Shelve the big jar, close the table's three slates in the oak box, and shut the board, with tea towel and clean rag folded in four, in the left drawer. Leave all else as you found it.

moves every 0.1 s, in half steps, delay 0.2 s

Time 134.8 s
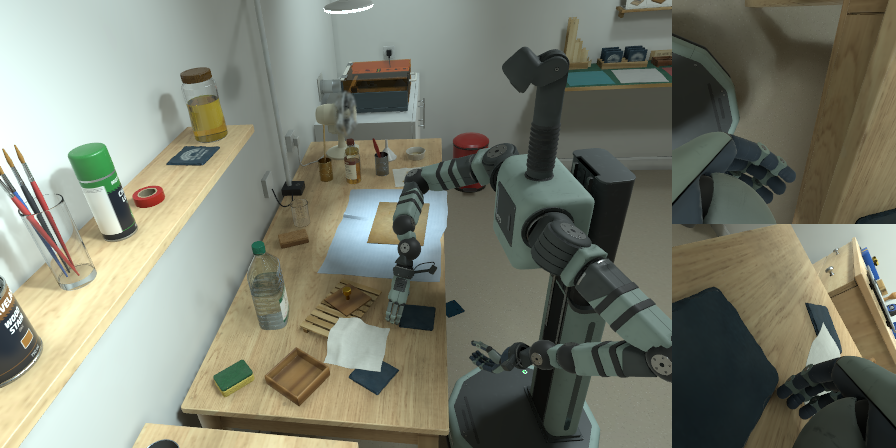C532 R522761532483598504468498405060t513503604i517575606m504576605r489576602e550698621 L568759488428500569499400500040t513488604i518435605m504435605r490433602e641691415

R520498496500504500500
R519500498t500500501
R517500497499504502500
R517500497
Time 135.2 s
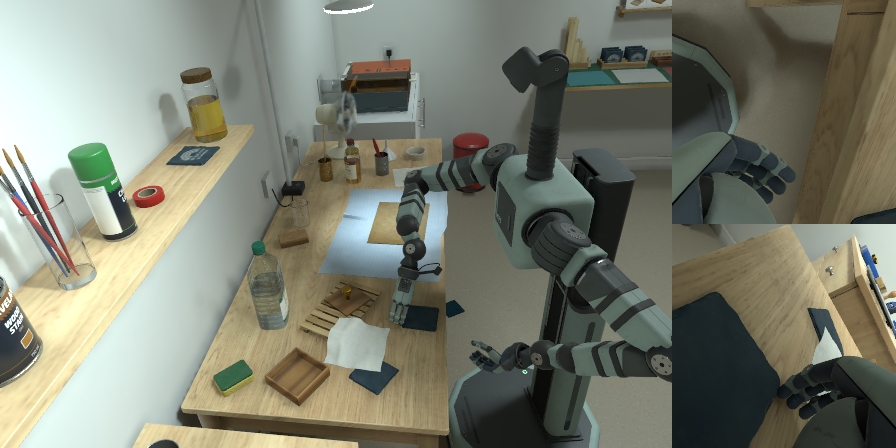C532 R526761531483598505465498406060t512503604i517575606m504576605r489576602e550699620 L568759488428500569499400500040t513488604i518435605m504435605r490433602e641691415

R518500495500504500500t501500500
R518500495
R517500497500504500500t501505500i500497500m500498500
R517500497500504500500t501511500i500494500m500496500
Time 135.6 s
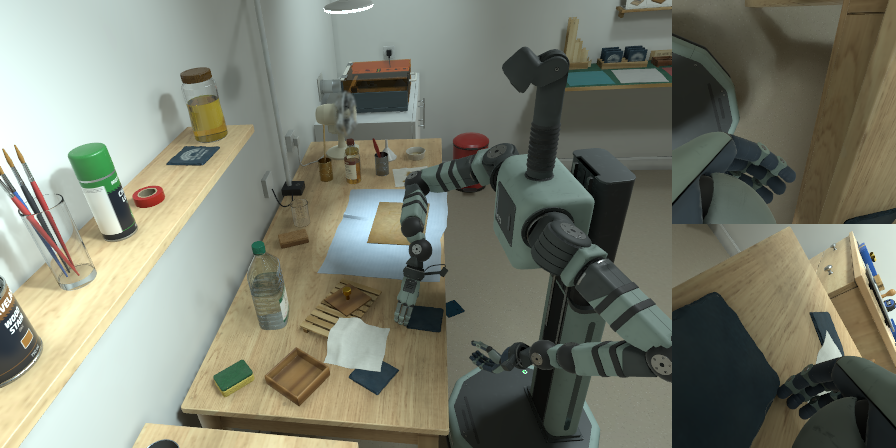C532 R529761530483598505462498407060t511503605i517575606m504576605r489576602e550700619 L568759488428500569499400500040t513488604i518435605m504435605r490433602e641691415

R517500497500504500500t502512500i500493500
R517500497500504500500t502507500i500497500m500498500e504512495
R517500497500504500500t501497500i500502500m500501500
R518500495t501491500i500506500m500503500
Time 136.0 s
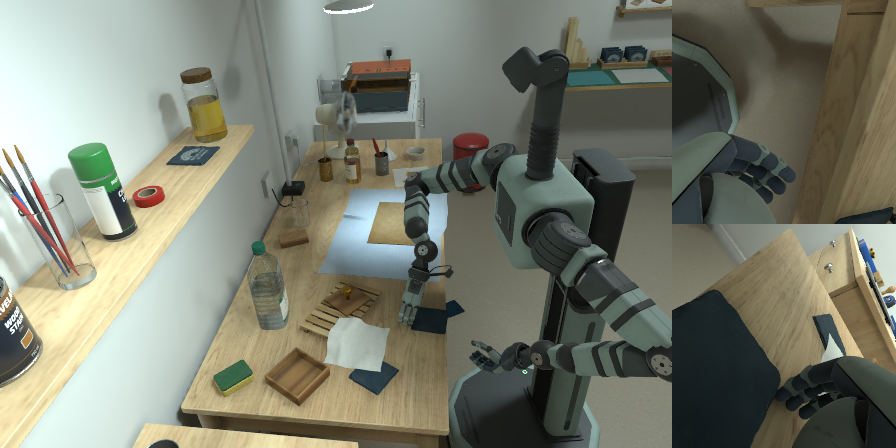C532 R532761529483598506460498408047t512512605i517570605m504573605r489576602e550701619 L568759488428500569499400500040t513488604i518435605m504435605r490433602e641691415

R518500495500504500500
R517500497
R517500497500504500500
R514498498
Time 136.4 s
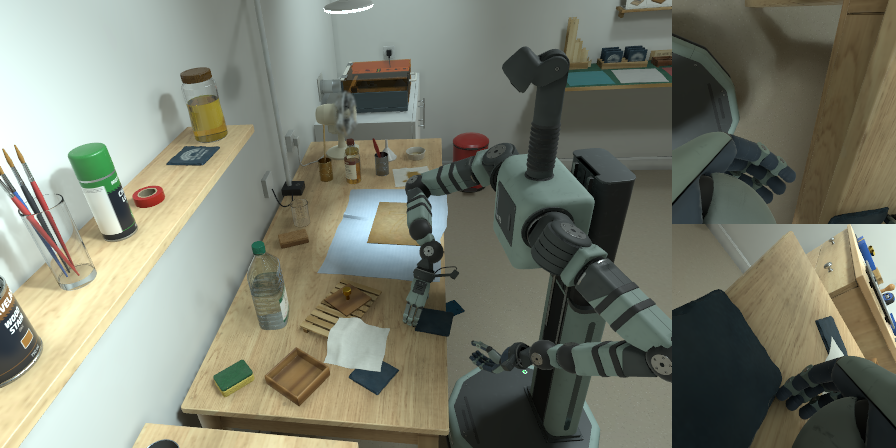C532 R536761528483598506457499410056t512506605i517575606m504575605r489576602e550702617 L568759488428500569499400500040t513488604i518435605m504435605r490433602e641691415

R510498498
R504500500
hold
hold
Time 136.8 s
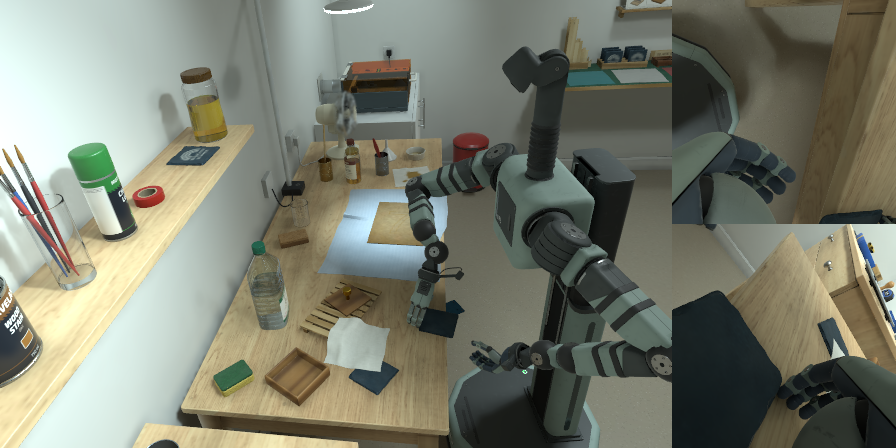C532 R538761528484598507456499410058t512504605i517575606m504575605r489576602e550703616 L568759488428500569499400500040t513488604i518435605m504435605r490433602e641691415

L502502510500498500500r500501500
L503504521500494500500t500499500
L504504533499490502500
L504506542499488502500t500498500i500501500m500501500r500501500
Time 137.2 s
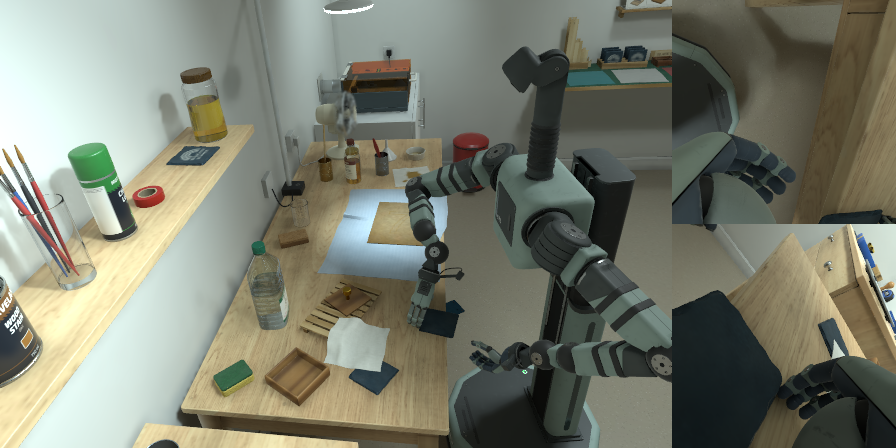C532 R538761528484598506456499410058t512504605i517575605m504575605r489576602e550703616 L568760489427501568499400500040t513488604i518435605m504435605r490434602e643693417

L503508546502488501500t500496500i500502500
L503510546502488501500t499499500i500501500e532548553
L503510544500486500500e523544549
L503508544499486502500r500501500e518540546
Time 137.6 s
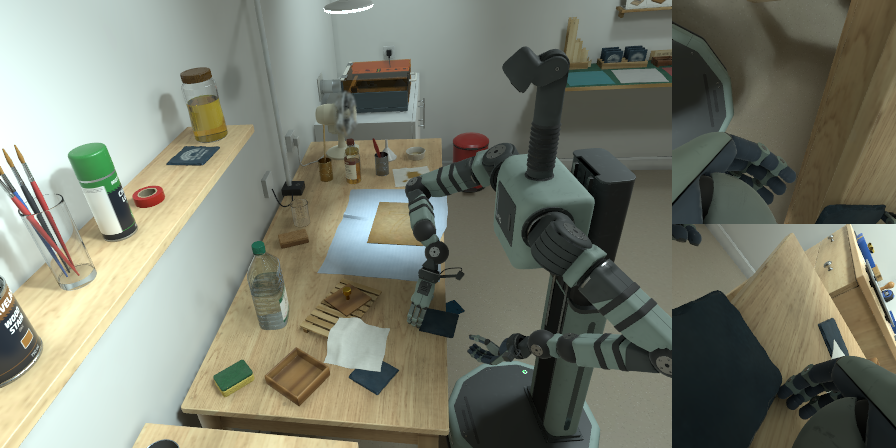C532 R538761528484598506456499410059t512504605i517575605m504575605r489576602e550703616 L569761498421499562500400499037t513485604i518436605m504435605r490435602e652704428

L500508542501488503500e511538545
L495506542502490501500e502538541
L486502538e488540530
L477500533e475540519
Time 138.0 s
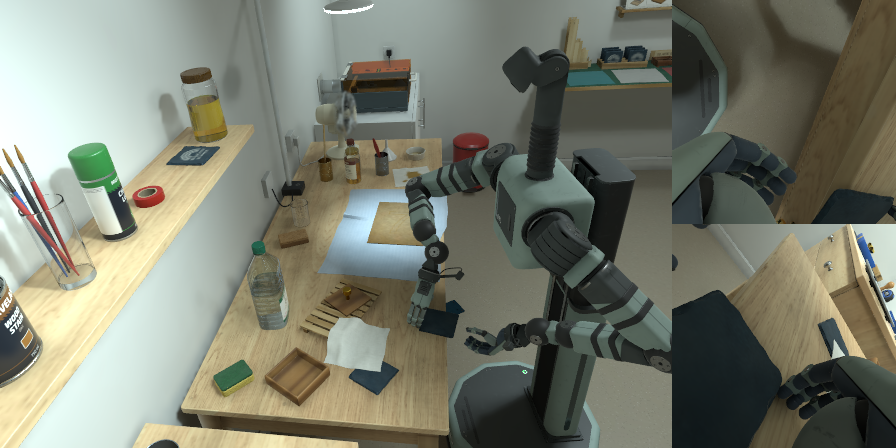C532 R538761528484598506456499410059t512504605i517575605m504575605r489576602e550703616 L568764507416498554501400499037t512486604i518436605m504435605r490435602e654713438

L473498534e470540517
L472498531e468538516
L479500525e471530510
L487500518e477520507
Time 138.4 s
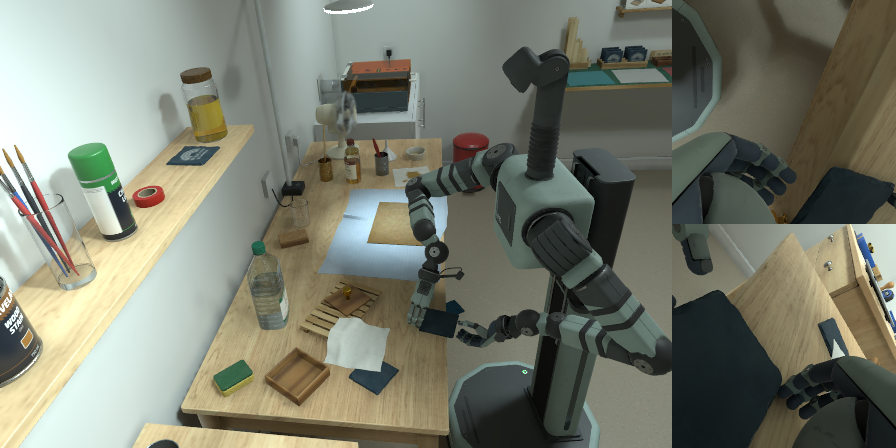C532 R538761528484598506456499410059t512504605i517575605m504575605r489576602e550703616 L563764514415498552501400498037t512486604i518436605m504435605r490435602e649721442

L494498508e488510503
Le496504500
hold
hold
